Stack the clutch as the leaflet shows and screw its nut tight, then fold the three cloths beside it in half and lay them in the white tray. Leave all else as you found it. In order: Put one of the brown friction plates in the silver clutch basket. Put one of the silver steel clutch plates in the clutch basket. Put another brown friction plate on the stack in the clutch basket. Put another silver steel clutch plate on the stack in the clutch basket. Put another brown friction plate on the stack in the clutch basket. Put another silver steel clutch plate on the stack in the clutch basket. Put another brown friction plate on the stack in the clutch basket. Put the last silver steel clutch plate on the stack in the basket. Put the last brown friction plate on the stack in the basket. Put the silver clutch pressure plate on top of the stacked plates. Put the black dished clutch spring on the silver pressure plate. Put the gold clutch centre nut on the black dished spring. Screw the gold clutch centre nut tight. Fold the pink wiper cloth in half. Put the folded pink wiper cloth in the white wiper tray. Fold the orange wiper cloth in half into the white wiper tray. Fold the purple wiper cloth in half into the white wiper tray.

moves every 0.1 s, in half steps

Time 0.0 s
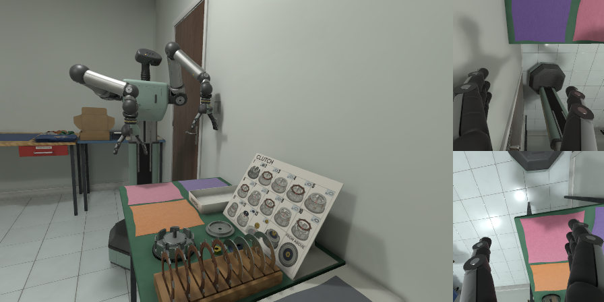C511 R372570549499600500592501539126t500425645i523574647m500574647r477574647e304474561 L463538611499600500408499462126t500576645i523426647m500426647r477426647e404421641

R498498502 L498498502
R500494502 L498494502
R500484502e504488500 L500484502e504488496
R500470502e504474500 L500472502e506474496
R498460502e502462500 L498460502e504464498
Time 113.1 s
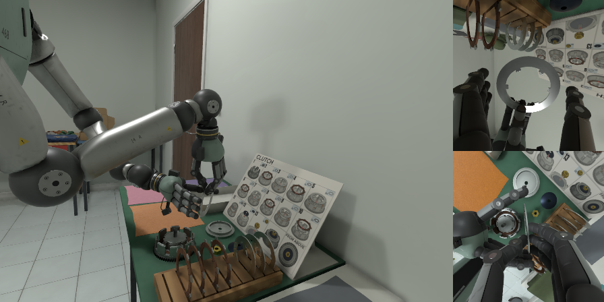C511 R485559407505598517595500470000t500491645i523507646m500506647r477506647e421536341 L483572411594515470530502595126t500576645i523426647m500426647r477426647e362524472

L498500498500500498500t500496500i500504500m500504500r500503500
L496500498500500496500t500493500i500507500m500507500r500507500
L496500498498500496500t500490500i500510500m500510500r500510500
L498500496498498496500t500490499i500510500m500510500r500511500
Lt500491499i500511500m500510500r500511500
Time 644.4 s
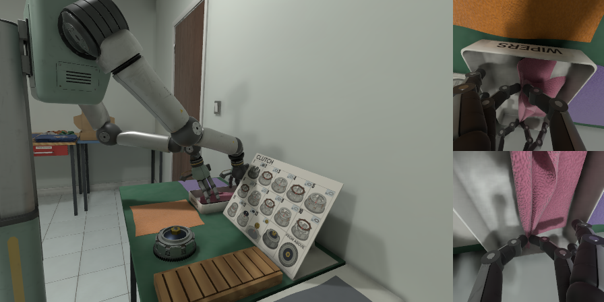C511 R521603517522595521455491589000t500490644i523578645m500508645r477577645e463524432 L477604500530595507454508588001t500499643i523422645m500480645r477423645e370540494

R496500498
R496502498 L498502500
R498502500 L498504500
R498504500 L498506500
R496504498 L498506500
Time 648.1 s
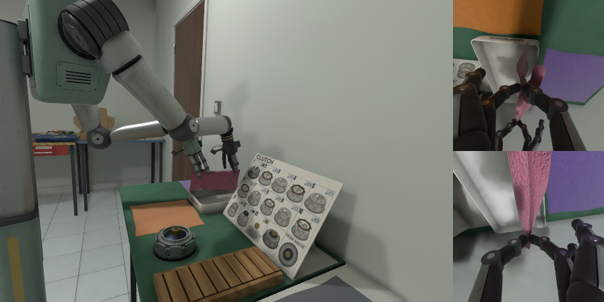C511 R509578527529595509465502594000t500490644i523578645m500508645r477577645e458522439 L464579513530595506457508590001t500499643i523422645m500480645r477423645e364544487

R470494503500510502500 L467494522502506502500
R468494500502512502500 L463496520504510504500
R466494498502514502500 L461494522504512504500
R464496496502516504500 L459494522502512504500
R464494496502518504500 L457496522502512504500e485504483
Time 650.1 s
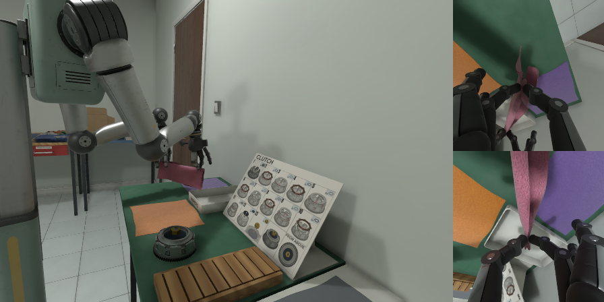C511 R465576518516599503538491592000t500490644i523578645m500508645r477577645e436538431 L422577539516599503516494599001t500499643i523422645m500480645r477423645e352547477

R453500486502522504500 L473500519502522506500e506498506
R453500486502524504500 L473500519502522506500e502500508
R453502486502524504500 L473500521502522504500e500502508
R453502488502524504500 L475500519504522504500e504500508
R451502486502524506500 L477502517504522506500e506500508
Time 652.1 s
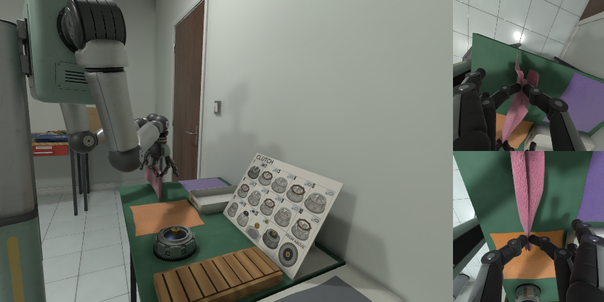C511 R422585507500600500589500546000t500490644i523578645m500508645r477577645e420545419 L401586550500600500574500567001t500499643i523422645m500480646r477423645e351547480

R498500496 L500500496
R500500498
L500498498
hold
hold
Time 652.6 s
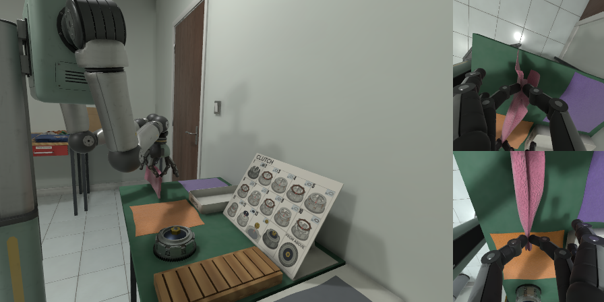C511 R422585507500600500589500546000t500490644i523578645m500508645r477577645e420545419 L401586550500600500574500567001t500499643i523422645m500480646r477423645e351547480

hold
hold
hold
R502500496 L502498496
hold
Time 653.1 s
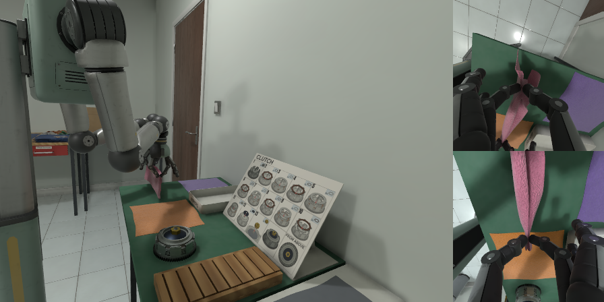C511 R422585507500600500589500546000t500490644i523578645m500508645r477577645e420545419 L401586550500600500574500567001t500499643i523422645m500480646r477423645e351547480

hold
hold
hold
hold
hold
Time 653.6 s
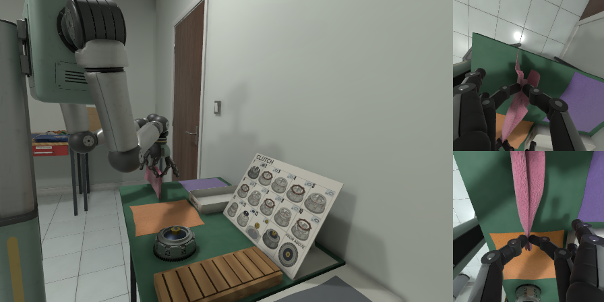C511 R422585507500600500589500546000t500490644i523578645m500508645r477577645e420545419 L401586550500600500574500567001t500499643i523422645m500480646r477423645e351547480

R498500498 L498500496
R498502496 L496504496
R496506494 L496506496
R494510494 L494508494
R492512494 L492510492
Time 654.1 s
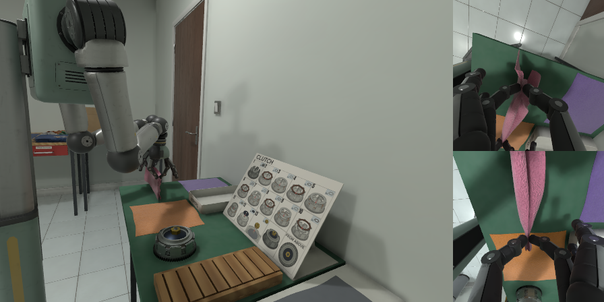C511 R421587506500600500589500546000t500490644i523578645m500508645r477577645e420545418 L400588549500600500574500567001t500499643i523422645m500480646r477423645e350547479

R490514492 L490514492500498500500
R488514491 L488514493
R488514491502500500500 L486514491
R486514491 L486514491
R485514489 L486514491
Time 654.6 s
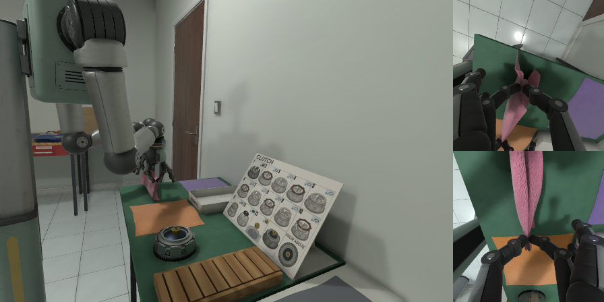C511 R417592504500600500589500546000t500490644i523578645m500508645r477577645e419546416 L397593547500600499573500568001t500499643i523422645m500480646r477423645e346548477

R485514489 L483514489
R484514491 L486512491
R484514491 L486512491
R484514491 L484514491
R486512491 L484514491
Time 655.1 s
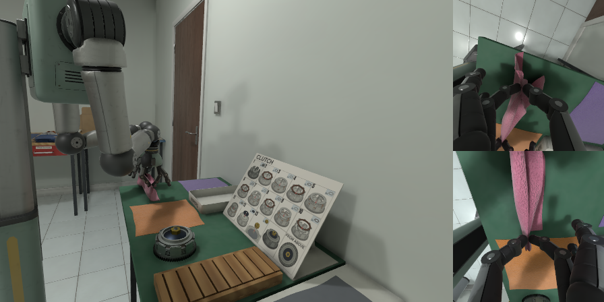C511 R413596502500600500589500546000t500490644i523578645m500508645r477577645e417546413 L393597545500600499573500568001t500499643i523422645m500480646r477423645e343548474

R486514491 L485514489
R486514491 L485512489
R485514489 L486514491e494500490
R485514489 L486516491e494500492
R486516491 L486514491e490500492
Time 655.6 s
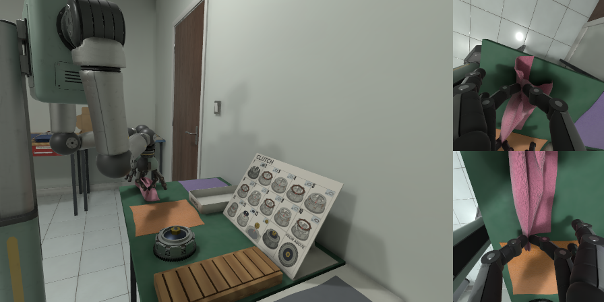C511 R409600500500600500589500546000t500490644i523578645m500508645r477577645e416547411 L389601543500600499573500568001t500499643i523422645m500480646r477423645e340548471

R488516491 L486514493e490500494
R488516491 L488516493e490500494
R488516493 L488518491e490500496
R488516493 L488516491e492500496
R488516493 L490516492e492500498
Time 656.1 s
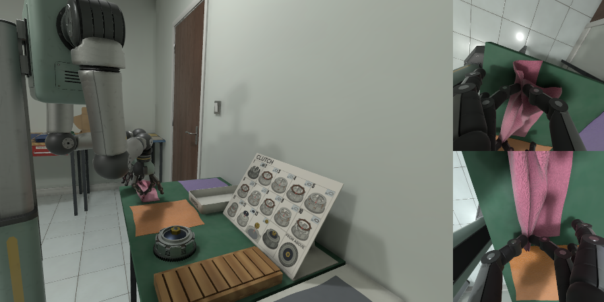C511 R406605499500600500589500546000t500490644i523578645m500508645r477577645e415547409 L385606541500600499573500568001t500499643i523422645m500480646r477423645e337548469

R490516492 L490514494e492500500
R494514492 L492512494e494500502
R496510494 L494510494e494500504
R496508496 L496508496e494500504
L498506496e496500502
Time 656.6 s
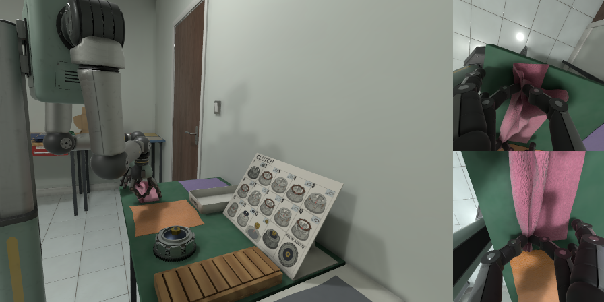C511 R404609498500600500589500546000t500490644i523578645m500508645r477577645e414547408 L383609540500600500573500568001t500499643i523422645m500480646r477423645e334548470

R498502498 Le498500502
hold
hold
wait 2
Rt500504498i500502499m500494497r500503499 Lt500499499i500498499m500507498r500497499
Rt500495500i500511495m500504500r500512494 Lt500512502i500489494m500501500r500488494
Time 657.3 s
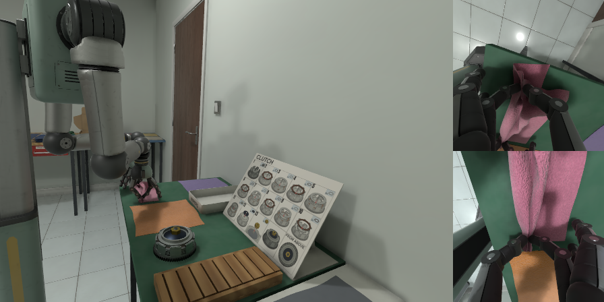C511 R404609498500600500589500546000t500490644i523579644m500508645r477579645e414547408 L383610540500600499573500568001t500499643i523422645m500480645r477421645e334548470

Rt500484501i500518490m500516501r500516491 Lt500521502i500483490m500494501r500481489
Rt500481501i500518489m500520501r500517489 Lt500524501i500481488m500491501r500482488
Ri500515489m500517501r500514490 Lt500522501i500484489r500487491
Ri500510492r500511492 Lt500516500i500489492r500491493
hold
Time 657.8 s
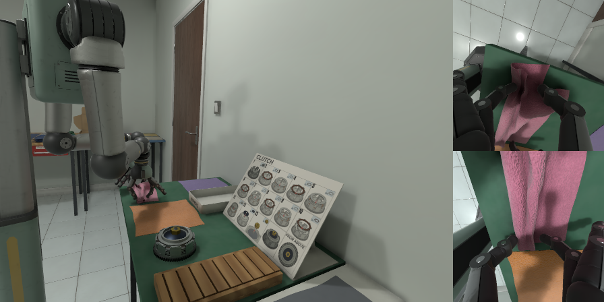C511 R404609498500600500589500546038t500472645i523601630m500527646r477601631e414547408 L383610540500600500573500568036t500526645i523398630m500473646r477399631e334548470

Ri500502498
Rr500501499 Lr500499499
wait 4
Lr500498498
hold
hold
Le490500498
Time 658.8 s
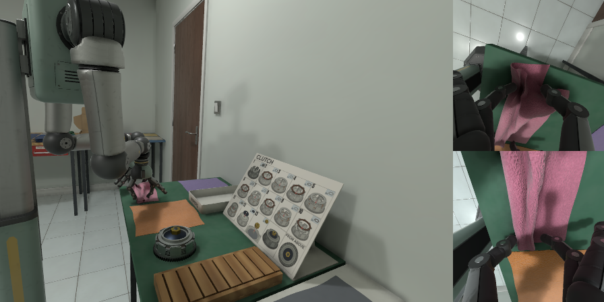C511 R404609498500600500589500546040t500471645i523602629m500528646r477603629e414547408 L384610540500600499573500568039t500530645i523397629m500472646r477399631e334548470

hold
R500494496 L498494498
R500488498 L498488498
R500484498 L500484498
R500482498 L502480498
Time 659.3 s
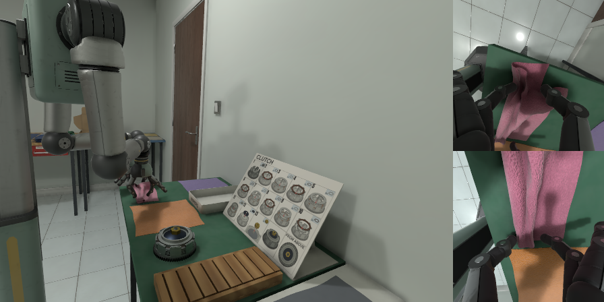C511 R404606498500600500589500546040t500471645i523602629m500528646r477603629e414547408 L383607540500600499573500568039t500530645i523397629m500472646r477399631e334547468

R500476498 L500474498e522500493
R500472498 L500472498e524500491
R504472500 L504472500e522498495
R508472502 L508472502e520498499
R512476505 L512474505
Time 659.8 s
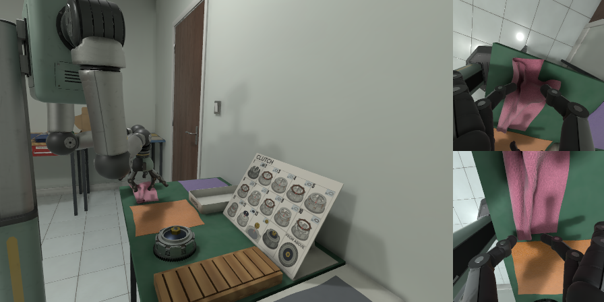C511 R405599498500600501589500546040t500471645i523602629m500528646r477603629e416547409 L385600541500600499573500568039t500530645i523397629m500472646r477399631e340547466

R514480507 L514478507
R516482507 L516484507
R518486507 L518488507
R518492507 L518490507
R514496505 L514494505
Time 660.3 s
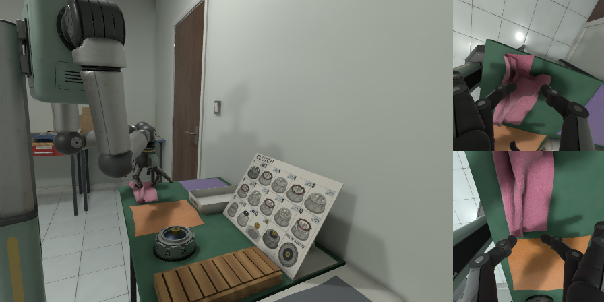C511 R410596501500600500589500546040t500471645i523602629m500528646r477603629e417547411 L390597543500600499573501568039t500530645i523397629m500472646r477399631e344547470

R512496503 L512496503
R508498502 L508498502
hold
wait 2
Rt500495500i500495504m500498501r500496504
R500498498 L500498498
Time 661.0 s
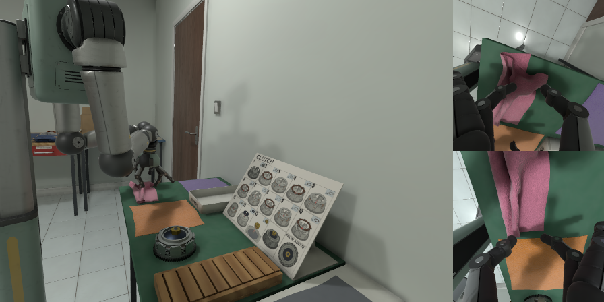C511 R412596501500600500589500546040t500470645i523602630m500528647r477602630e417547412 L391597544500600499573500568039t500530645i523397629m500472646r477399631e345547471

Rr500495504
Ri500495504m500498501r500495504
Ri500495504m500498501r500495504
Rm500497501r500495504
Ri500495503m500497500r500495503
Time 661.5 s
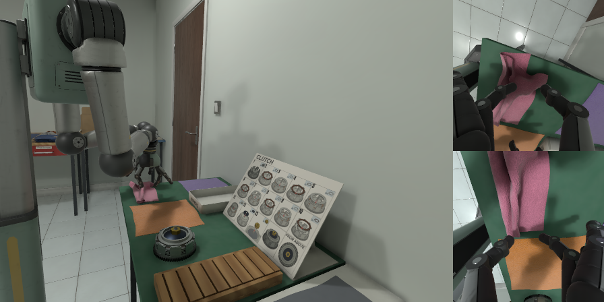C511 R412596501500600500589500546041t500466645i523594636m500525648r477595636e417547412 L391597544500600499573500568039t500530645i523397629m500472646r477399631e345547471

Ri500495503m500496500r500495503
Ri500495503m500496499r500495503
Ri500495503m500496499r500495503
Ri500495503m500496499r500495503
Ri500495503m500496500r500495503
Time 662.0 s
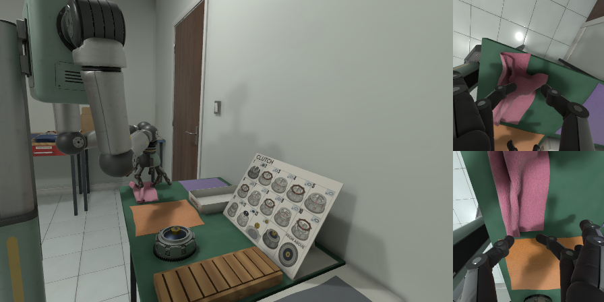C511 R412596501500600500589500546036t500466645i523587640m500520647r477587641e417547412 L391597544500600499573500568039t500530645i523397629m500472646r477399631e345547471

Ri500495503m500497500r500495503 Lt500505500m500502501r500498498
Ri500495503m500497500r500495503 Li500504504r500504503
Ri500495503m500496499r500495503 Lr500504504
Ri500495503m500496499r500495503 Li500504504m500502501r500504504
Ri500495502r500495503 Li500505504m500502501r500505504
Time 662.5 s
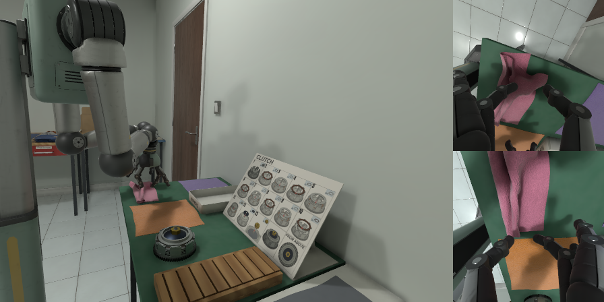C511 R412596501500600500589500546031t500466645i523580644m500515647r477580645e417547412 L391597544500600499573500568042t500534645i523400632m500474647r477404635e345547471

Ri500495502r500495502 Li500505504m500502500
Ri500495502r500495502 Li500505504m500503500r500505503
Ri500495502r500495502 Li500505503m500504500r500505503
Ri500495502r500495502 Li500505503r500505503
Ri500495502r500495502 Li500505503m500504500r500505503
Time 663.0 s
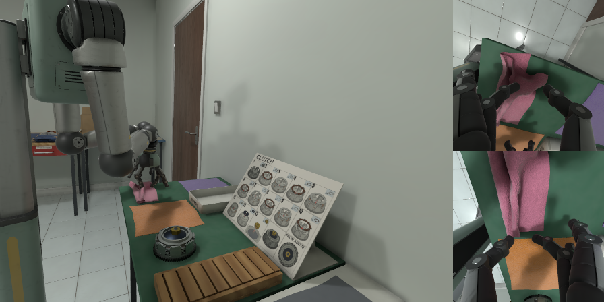C511 R412596501500600500589500546030t500466645i523573647m500513647r477573648e417547412 L391597544500600499573500568038t500534645i523410639m500478648r477412640e345547471

Ri500494502r500494502 Li500505503m500504499r500505503
Ri500494502r500494502 Li500505503m500504499r500505503
Ri500494502r500494502 Li500505503m500504499r500505503
Ri500494502r500494502 Li500505503m500503500r500505503
Ri500494502r500494502 Li500505503m500503500r500505503
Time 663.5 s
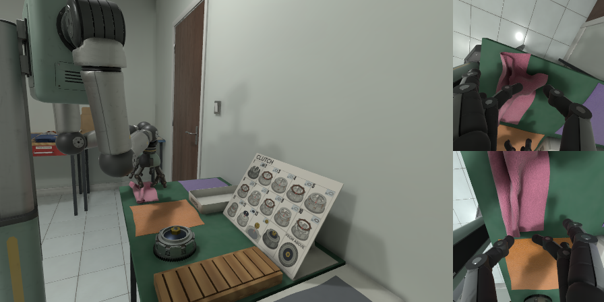C511 R412596501500600500589500546030t500466645i523565650m500513647r477565651e417547412 L391597544500600499573500568033t500534645i523417643m500483647r477419644e345547471

R500500498500500502500i500494501r500494502 Li500505503m500503500r500505503
Ri500494501r500494501 Li500505503m500503499r500505503
R500500500i500494501r500494501 L500500498i500505503r500505503
R502500500i500494501r500494501 L502500498i500505502r500505502
R502502498i500494501r500494501 L502500498502500500500i500505502m500501500r500505502
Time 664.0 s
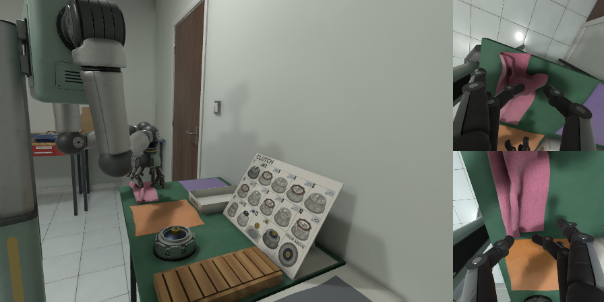C511 R412596502499600500589500546030t500466645i523556652m500513647r477556653e417547412 L391597544500600499573501568030t500534645i523423647m500486646r477426649e345547471

R502502498498500502500i500494501r500494501 Li500505502r500505502
Ri500494501r500494501 Li500505502r500505502
R500500500i500494501r500494501 L502500496i500506502r500505502
Ri500494501r500494501 Li500506502r500506502
R502500498i500494500r500494501 Li500506502r500506502
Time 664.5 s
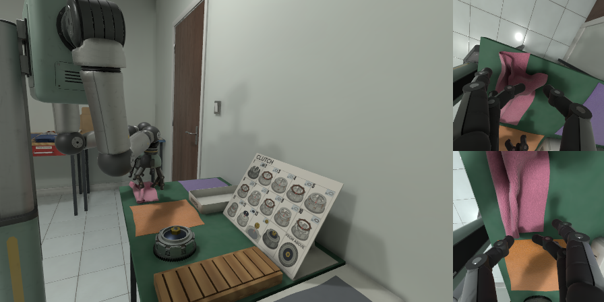C511 R412597502498600499589502546030t500466645i523548653m500513647r477548654e416546413 L392597544500600500573500568029t500534645i523432650m500487646r477436653e344548472

R502502498i500494500r500494500 Li500506502r500506502
R500502498500500502500i500494500r500494500 L502500498i500506502r500506502
R500500498i500494500r500494500 Li500506502r500506501
R502500498i500494500r500494500 Li500506501r500506501
Ri500494500r500494500 Li500506501r500506501
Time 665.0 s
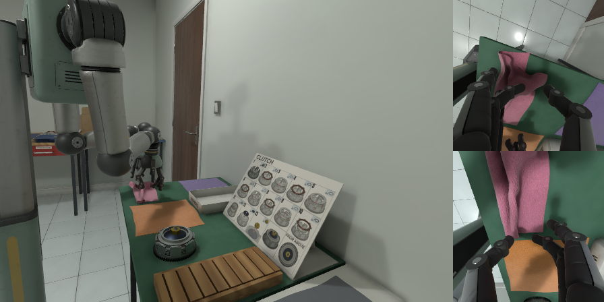C511 R413597502497600499589503546030t500466645i523540653m500513647r477540654e415546413 L392598544500600500573500568030t500535645i523440653m500487646r477449656e344548472

R500500500i500494500r500494500 L500500498i500506501r500506501
R500502500498500502500i500494500r500494500 L502500498i500506501r500506501
Ri500494500r500494500 Li500506501r500506501
R500500498i500494500r500494500 Li500506501r500506501
R502500498i500494499r500494500 L500500496i500506501r500506500
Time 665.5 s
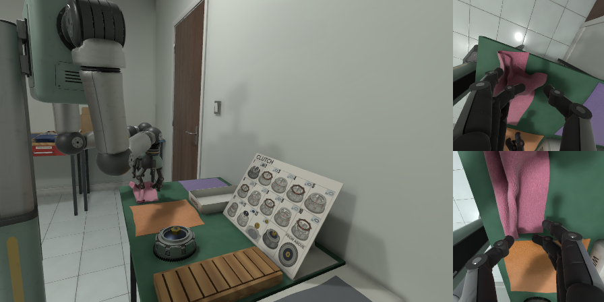C511 R413598502496600498589504546030t500466645i523531653m500513647r477531654e415546414 L392598544500600500573500568030t500535645i523448654m500487646r477460658e344548472

R502500498i500494499r500494499 Li500506501r500506500
R502500500500500502500i500494499r500494499 L500500498i500506501r500506500
Ri500494499r500494499 L502500498i500506501r500505500
R500502498i500494499r500494499 Li500506500r500501500
R500502498i500495499r500494499 Li500506500r500499500
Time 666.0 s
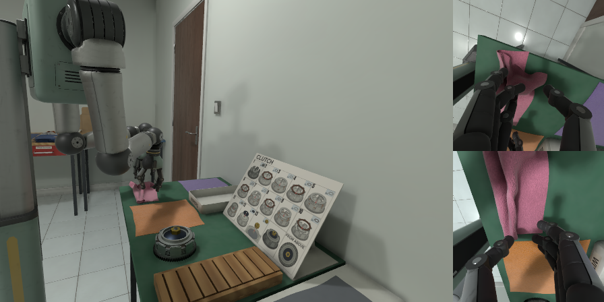C511 R413598503496600498589505546030t500466645i523523652m500513647r477523653e414546414 L393598544500600500573500568030t500535645i523457655m500487646r477474658e343548472

R502502498i500495499r500494499 Li500506500r500499500
R502500500500500502500i500495499r500494499 L500500498i500506500
Ri500495499r500494499 L502500498i500506500
R500500498i500495499r500495499 Li500506500
R502502498498500500500i500495499r500495499 Li500506500
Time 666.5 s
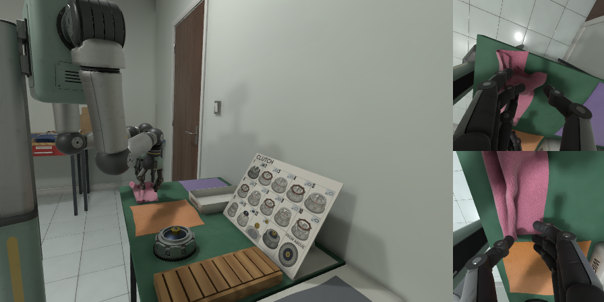C511 R414599503495600498589506546030t500466645i523516650m500513647r477515652e413546415 L393599544500600500573500568030t500535645i523465655m500487646r477475658e343548473

Ri500495498r500495498 L500500496i500506500
Ri500495498r500495498 Li500506500
R500500498i500495498r500495498 L502500498i500506499
Ri500495498r500495498 Li500506499
Ri500495498r500495498 Li500506499
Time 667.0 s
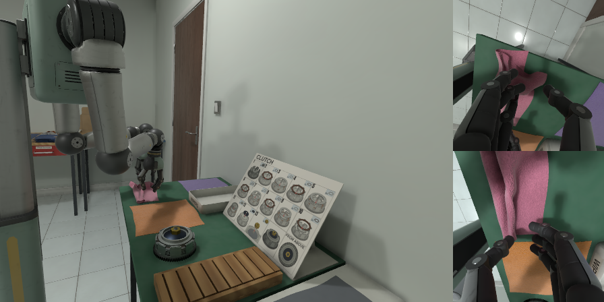C511 R414600503495600497589506546030t500466645i523509648m500513647r477508650e413546415 L393599544500600500573500568030t500535645i523474655m500487646r477475658e343548473

R500498498i500495498r500495498 Li500506499
Ri500495498r500495498 L502500496i500506499
Ri500495498r500495498 Li500506499
Ri500495498r500495498 Li500506499
Ri500495498r500495498 Li500506499
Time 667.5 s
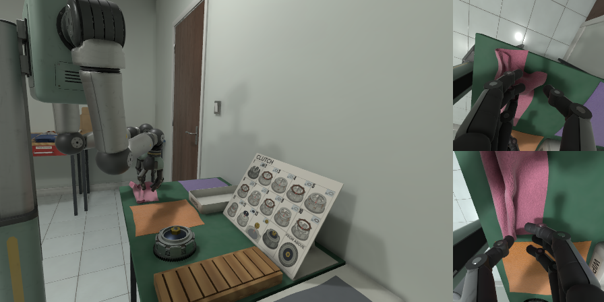C511 R414599503495600497589506546030t500466645i523502645m500513647r477501647e413546415 L394599544500600500573500568030t500535645i523482653m500487646r477475658e343548473

Ri500495498r500495498 Li500506499
Ri500495498r500495498 Li500506499
Ri500495497r500495497 Li500505498
Ri500495497r500495497 Li500505498
Ri500495497r500496498 Li500505498
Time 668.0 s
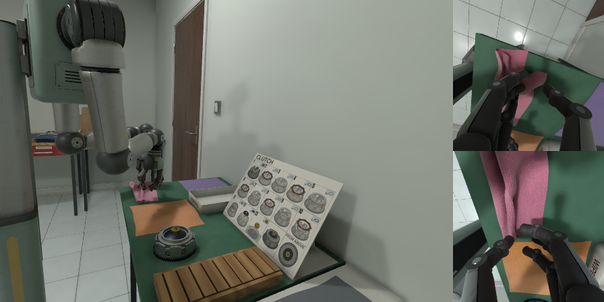C511 R414599503495600497589506546030t500466645i523495642m500513647r477494643e413546415 L394599544500600500573500568029t500534645i523490651m500487646r477475658e343548473

Ri500495497r500496498 Li500505498
Ri500495497r500497498 Li500505498
Ri500496497 Lt500499500i500505498
Ri500496497 Li500505498
Ri500496497r500499499 Li500505498
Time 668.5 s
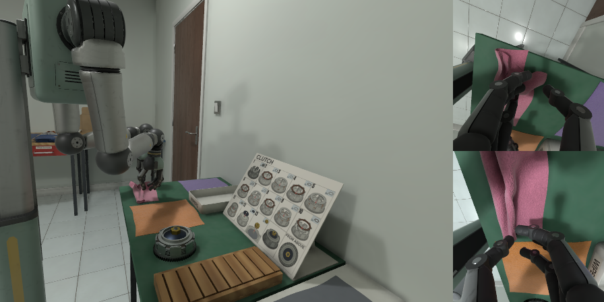C511 R414599503495600497589506546030t500466645i523489638m500513647r477490641e413546415 L394599544500600500573500568029t500534645i523497649m500487646r477475658e343548473

Rr500499499 Li500505498
Ri500498498r500499499 Li500505498
Ri500498498r500499499 Li500505498
Rr500499499 Li500505498
Ri500499498r500499499 Li500504498
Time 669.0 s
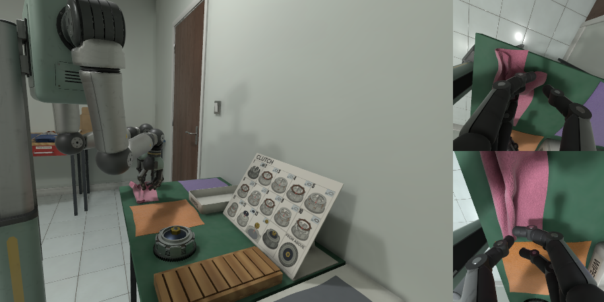C511 R414599503495600497589506546030t500466645i523485635m500513647r477489640e413546415 L394599544500600500573500568029t500534645i523504646m500487646r477475658e343548473

Rr500499499 Li500503498
Ri500499498r500499499 Lt500501500
Rr500499499 Li500502499
Ri500499498r500499499 Li500502499
Ri500499498r500499499
Rr500499499 Li500501499
Ri500499498r500499499
Ri500499498r500499499
Li500500499
Ri500499498r500499499 Li500501499
hold
Ri500499498 Li500501499
Ri500499498r500500499
Li500501499
Ri500499498r500500499 Li500501499
Ri500499498r500499499 Li500501499
Rr500499498 Li500501499
Ri500499498 Li500501499
